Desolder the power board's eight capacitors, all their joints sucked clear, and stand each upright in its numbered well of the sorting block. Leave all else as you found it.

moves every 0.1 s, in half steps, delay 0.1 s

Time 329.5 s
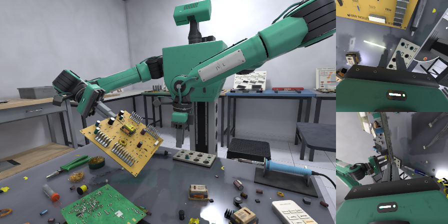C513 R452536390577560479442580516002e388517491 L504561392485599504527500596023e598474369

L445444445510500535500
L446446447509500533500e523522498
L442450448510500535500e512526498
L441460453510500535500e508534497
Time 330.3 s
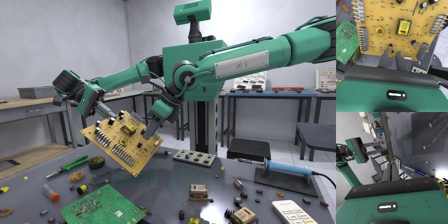C513 R452536389577560479442580516002e388517492 L478548373442579517527499596023e602488368

hold
hold
hold
hold
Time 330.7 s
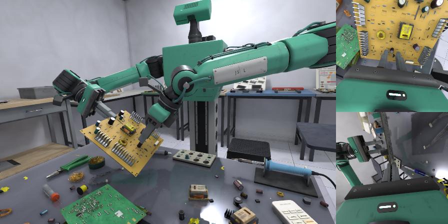C513 R452536390577560479442580516002e388517492 L478548373440579517527500596023e602489368

L494508506
L489518510
L490516508
L493510505
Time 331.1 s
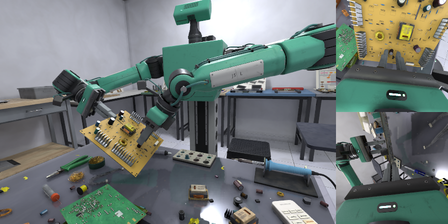C513 R452536390577560479442580516002e388517492 L476551374441579517527500596023e600490368

hold
hold
L503496501500498500477
hold
